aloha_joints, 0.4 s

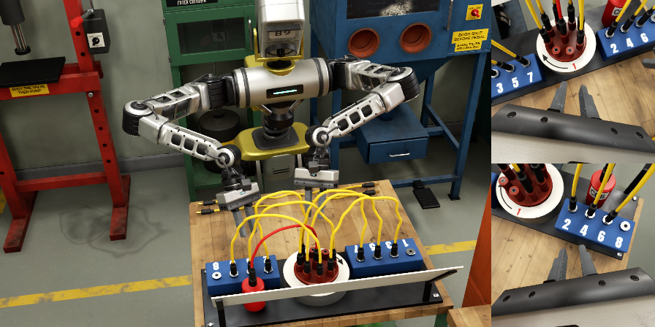R joints 107 54 -113 113 71 -57 37, 514 -206 102, 51 12 -85, 44 -89 15, 24. L joints 109 15 -109 97 77 -59 51, 518 -22 127, 49 -19 -85, -57 -81 -15, 24. Torso joints 411. Base. Camera 1681 -372 1168, -80 12 -58, 19 98 -6
[1.902, 0.270, -1.904, 1.685, 1.342, -1.029, 0.882, 0.21, 1.876, 0.949, -1.964, 1.970, 1.235, -0.995, 0.647, 0.21, 0.411, 0.000, 0.000, 0.000]

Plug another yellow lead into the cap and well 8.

[1.978, 0.300, -1.914, 1.766, 1.636, -1.304, 0.467, 0.21, 2.004, 0.899, -2.021, 2.049, 1.479, -1.335, 0.324, 0.21, 0.412, 0.000, 0.000, 0.000]
